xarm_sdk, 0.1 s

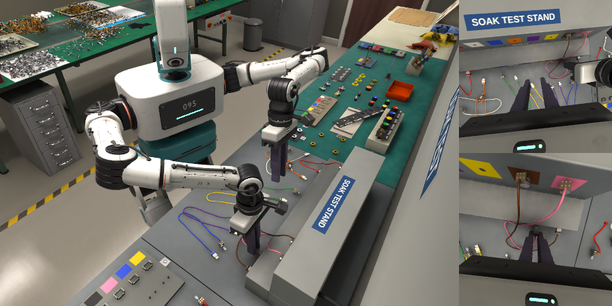R 542 -45 48, 13 4 -99, 30 -95 0, 11. L 461 110 186, 21 -8 -97, 30 -94 14, 28. Base. Camera 882 -408 820, -60 47 -65, 60 80 2
right.set_servo_cartesian([541.9, -45.4, 47.8, -179.8, -7.7, 17.5])
right.set_gripper_position(73)
left.set_servo_cartesian([461.2, 110.0, 186.5, 171.6, -10.2, 18.9])
left.set_gripper_position(186)
base.move(0.0, 0.0, 0.0)

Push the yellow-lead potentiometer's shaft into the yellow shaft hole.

right.set_servo_cartesian([543.4, -43.7, 46.6, -179.9, -7.8, 17.5])
right.set_gripper_position(0)
left.set_servo_cartesian([458.7, 112.3, 186.7, 172.2, -9.8, 18.8])
base.move(0.2, 0.0, 0.0)
